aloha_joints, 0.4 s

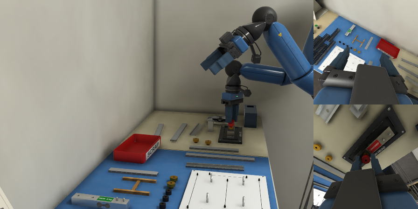R joints -22 9 90 0 -99 51, 461 -61 81, 0 0 -100, -49 -87 0, 31. L joints 26 2 140 0 -93 0, 479 409 362, 68 33 -66, 43 -90 0, 94. Torso joints 830. Base. Camera 268 1574 497, 31 -93 -21, -95 -31 0
[0.450, 0.034, 2.438, 0.000, -1.620, -0.001, 1.00, -0.383, 0.153, 1.574, 0.004, -1.728, 0.893, 0.33, 0.830, 0.000, 0.000, 0.000]

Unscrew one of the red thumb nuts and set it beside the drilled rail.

[0.450, 0.034, 2.437, 0.000, -1.620, -0.001, 1.00, -0.383, 0.150, 1.575, 0.002, -1.725, 1.833, 0.33, 0.830, 0.000, 0.000, 0.000]
